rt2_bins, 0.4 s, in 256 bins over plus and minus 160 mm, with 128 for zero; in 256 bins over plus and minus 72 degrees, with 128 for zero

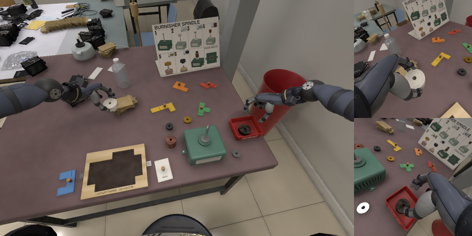R 577 -324 137, -18 21 -96, 77 64 0, 58, tips 15 10 124, 24 83 125, 6 84 125, -10 40 66, -21 39 59. L 576 296 195, -1 -42 -91, -100 4 0, 49, tips 15 -15 124, 24 -79 125, 6 -79 125, -10 -42 56, -22 -42 51. Base. Head 2 53. Camera 124 2 711, 60 2 -80, 3 -100 0

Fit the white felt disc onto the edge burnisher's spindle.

0 128 128 128 128 128 128 101 128 128 128 128 128 128 128 128 128 128 128 128 128 128 128 114 53 140 127 129 107 164 128 128 128 128 128 128 128 128 128 128 128 128 128 128 128 128 128 128 128 128
